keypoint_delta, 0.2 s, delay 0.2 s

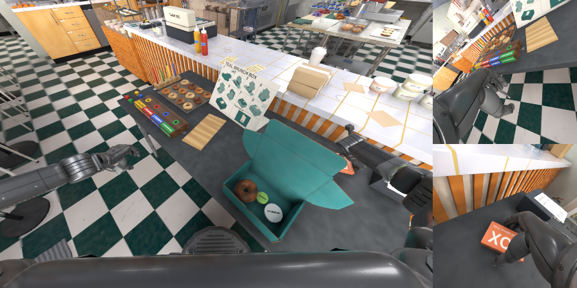R 660 638 396, 7 96 26, 96 0 -28, 90, tips 15 -5 124, 21 99 126, 4 99 125, -12 99 121, -27 98 106. L -368 550 344, 3 98 17, -15 17 -97, 45, tips 15 -17 124, 21 -77 125, 4 -77 125, -13 -77 122, -27 -80 110. Base. Head -1 51. Camera 657, 0 78 62, 100 0 0

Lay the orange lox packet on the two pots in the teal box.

R500500500518500495483500505t499511500i500492500m500491500r500489500l500488504 L500500500t500501500i500500500m500500500r500500500l500500500 B500500500 E501500
